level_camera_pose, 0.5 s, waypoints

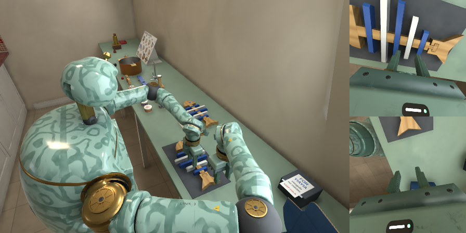R 157 633 498, 0 100 1, 91 0 41, 40. L 62 762 705, 0 100 0, 41 -1 -91, 39. Base. Camera 829, -2 57 82, 100 3 0
R539658375500600501591500541040 L516690426500600500541499409039 B500500500

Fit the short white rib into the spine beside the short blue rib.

L516672426500600500542500409040
